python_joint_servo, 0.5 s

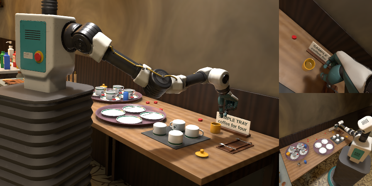R joints 31 50 59 45 -62 -4, 497 -657 912, 0 0 -100, 94 -33 -1, 7, tips 15 31 124, 15 63 125, 6 43 74, -10 40 66, -22 39 59. Torso joints 369. Base. Camera -982 -931 1320, 87 44 -22, 46 -89 5
arm.servo_j([0.545, 0.881, 1.037, 0.788, -1.078, -0.077])
arm.gripper.move(0.007)
arm.move_thumb(0.015, 0.031, 0.124)
arm.move_index(0.015, 0.063, 0.125)
arm.move_middle(0.006, 0.043, 0.074)
arm.move_ring(-0.010, 0.040, 0.066)
arm.move_little(-0.022, 0.039, 0.059)
torso.move(0.369)
base.move(0.000, 0.000, 0.000)

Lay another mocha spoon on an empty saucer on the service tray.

arm.servo_j([0.537, 0.881, 1.057, 0.780, -1.083, -0.062])
arm.move_index(0.015, 0.062, 0.125)
arm.move_ring(-0.010, 0.041, 0.065)
base.move(-0.009, -0.072, -0.059)
